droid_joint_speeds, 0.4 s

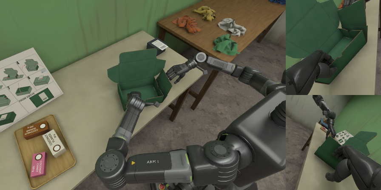R joints 56 40 -59 84 115 -53 -64, 507 -79 869, 6 43 -90, 13 89 43, 64, tips 15 8 124, 21 88 125, 4 87 125, -13 86 121, -27 89 109. L joints 66 59 -81 109 53 -42 29, 494 195 833, 9 -6 -99, -84 53 -11, 0, tips 17 -45 123, 21 -58 125, 3 -53 125, -12 -50 121, -28 -52 110. Torso joints 271. Base. Camera 62 534 1644, 46 -40 -79, -55 -83 10

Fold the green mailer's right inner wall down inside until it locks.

[-0.10, -0.14, 0.15, -0.07, 0.15, 0.06, -0.16, 0.55, 0.003, 0.044, -0.003, 0.000, -0.021, 0.000, 0.000, -0.004, 0.000, 0.000, -0.002, 0.000, 0.000, 0.000, 0.000, 0.00, 0.00, 0.00, 0.00, 0.00, 0.00, 0.00, 1.00, 0.000, 0.000, 0.000, 0.000, 0.000, 0.000, 0.000, 0.000, 0.000, 0.000, 0.000, 0.000, 0.000, 0.000, 0.000, 0.000, 0.000, 0.000, 0.000]
